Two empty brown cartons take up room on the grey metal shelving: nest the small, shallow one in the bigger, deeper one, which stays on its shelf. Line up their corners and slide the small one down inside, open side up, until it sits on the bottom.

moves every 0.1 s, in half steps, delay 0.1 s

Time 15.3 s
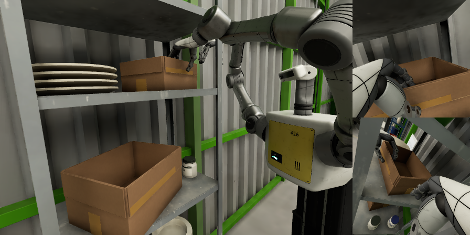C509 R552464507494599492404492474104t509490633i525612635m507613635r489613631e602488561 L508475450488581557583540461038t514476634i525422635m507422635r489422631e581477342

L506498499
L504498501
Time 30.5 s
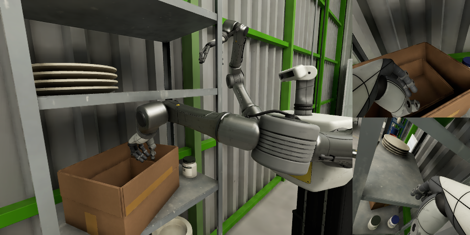C509 R553463507494599492404492474104t509490633i525612635m507613635r489613631e602488561 L470563417522591535586499449016t516465635i525434635m506434636r489433631e553528336

hold
hold
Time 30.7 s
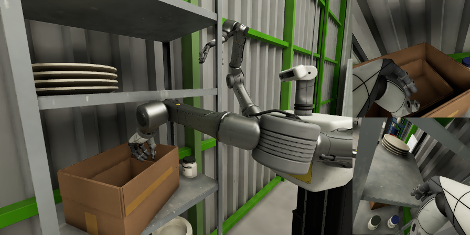C509 R552463507494599492404492474104t509490633i525612635m507613635r489613631e602488561 L470563417522591535586499449016t516465635i525434635m506434636r489433631e553528336

L516476491504500505500t500501500i500499501m500498500r500499500
L529452486506500512500t499504500i500495501m500495500r500495500
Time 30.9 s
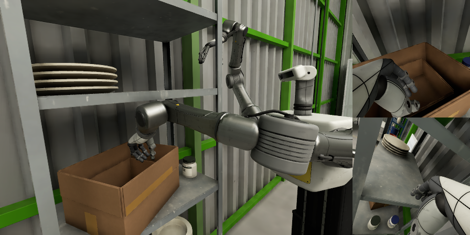C509 R552464507494599492404492474104t509490633i525612635m507613635r489613631e602488561 L470564417522591535586499449016t516465635i525434635m506434636r489433631e553528336

L545432478509500519500t499508500i500492500m500492500r500492500
L556428473511500522500t498510500i500490500m500490500r500489500
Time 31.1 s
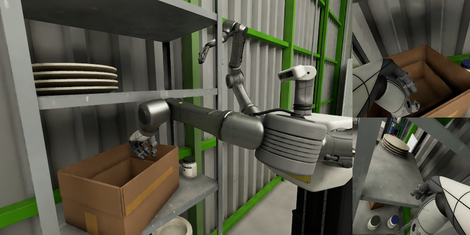C509 R552464507494599491404492474104t509490633i525612635m507613635r489613631e602488561 L472559416519591537586503449018t516467635i525432636m506432636r489432631e555526332

L565430467513500524500t498511500i500489500m500489500r500489500
L573434466513500526500t498511500i500489500m500488500r500489500e567482422
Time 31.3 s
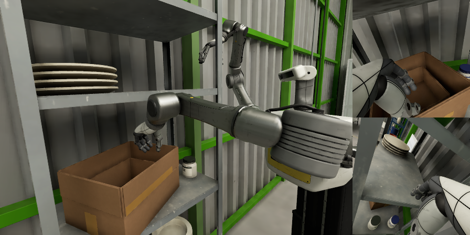C509 R552463507494599492404492474104t509490633i525612635m507613635r489613631e602488561 L477552414511591540585512449030t515472635i525426636m506426636r489425631e561524324

L577440464513502526500t498511500i500489500m500488500r500489500e574484422
L582444463513502526500t498511499i500489499m500489499r500489500
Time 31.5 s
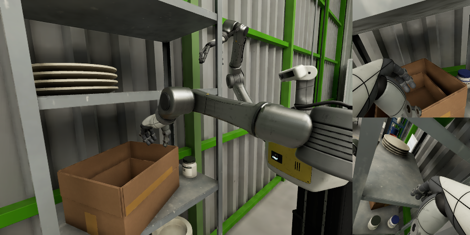C509 R552463507494599492404492474104t509490633i525612635m507613635r489613631e602488561 L485544410501589545583525450047t513481635i525417636m506417636r489417631e572521312

L584450461514500525500t499510499i500491500m500491500r500491500
L585454459513500526500
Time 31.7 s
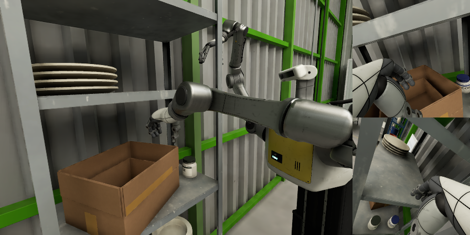C509 R552464507494599492404492474104t509490633i525612635m507613635r489613631e602488561 L491539407494587548581532451058t513486635i525412636m506412635r489411631e576521308

L580460463513502524500
L572464467511502522500t500501500i500499500
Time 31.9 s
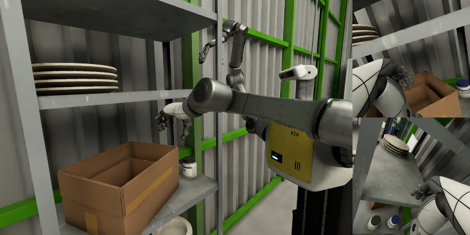C509 R552464507494599491404492474104t509490633i525612635m507613635r489613631e602488561 L499535403486584552578542453068t512491634i525407636m506407635r489407631e585521301

L556474473510502517500
L540482482506500512500
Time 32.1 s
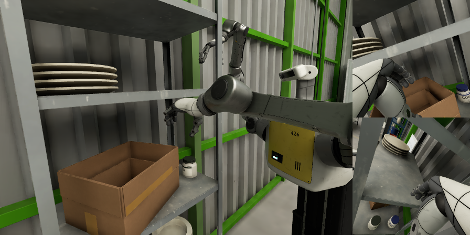C509 R553463507494599492404492474104t509490633i525612635m507613635r489613631e602488561 L506531400479581555574550455069t512492634i525407636m506406636r489406631e593522296

L521490491504500505500
L508496499
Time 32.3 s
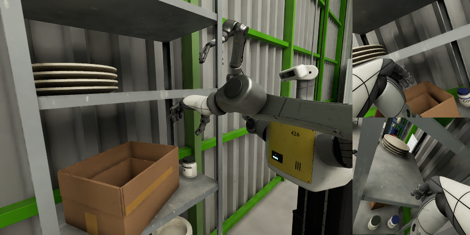C509 R553463507494599492404492474104t509490633i525612635m507613635r489613631e602488561 L511528397475578557571555456070t512492634i525406636m506406636r489406631e599523292

hold
hold
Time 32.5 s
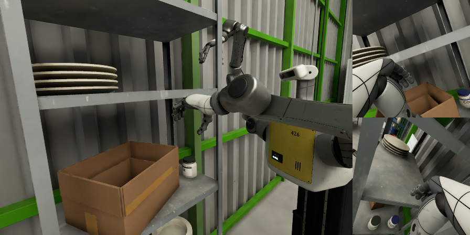C509 R553463507494599492404492474104t509490633i525612635m507613635r489613631e602488561 L511528397475578558571556456070t512492634i525406636m506406636r489406631e599523292

hold
hold
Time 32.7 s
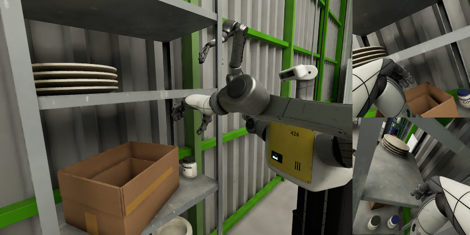C509 R552464507494599492404492474104t509490633i525612635m507613635r489613631e602488561 L511528397475578558571555456070t512492634i525406636m506406636r489406631e599523292

hold
hold
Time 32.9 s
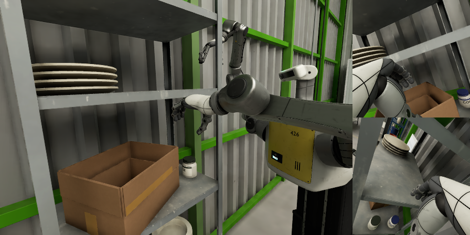C509 R552463507494599492404492474104t509490633i525612635m507613635r489613631e602488561 L511528397475578558571555456070t512492634i525406636m506406636r489406631e599523292

hold
hold
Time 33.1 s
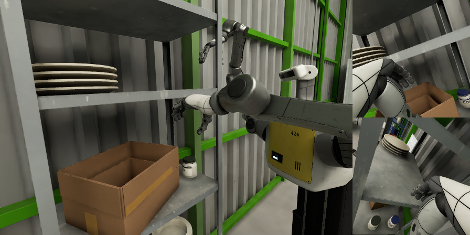C509 R553463507494599492404492474104t509490633i525612635m507613635r489613631e602488561 L511528397475578558571555456070t512492634i525406636m506406636r489406631e599523292

hold
hold
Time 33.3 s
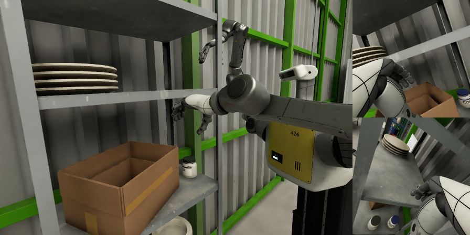C509 R552463507494599492404492474104t509490633i525612635m507613635r489613631e602488561 L511528397475578558571555456070t512492634i525406636m506406636r489406631e599523292

hold
hold
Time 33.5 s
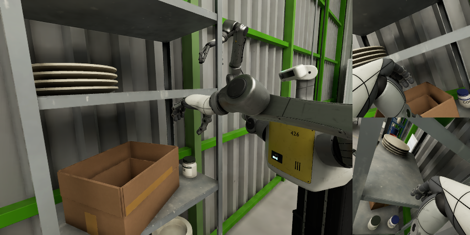C509 R552463507494599492404492474104t509490633i525612635m507613635r489613631e602488561 L511528397475578558571555456070t512492634i525406636m506406636r489406631e599523292

hold
hold
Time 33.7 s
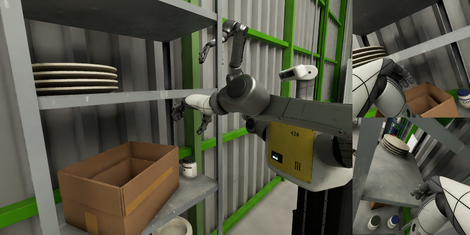C509 R552463507494599492404492474104t509490633i525612635m507613635r489613631e602488561 L511528397475578558571555456070t512492634i525406636m506406636r489406631e599523292

done
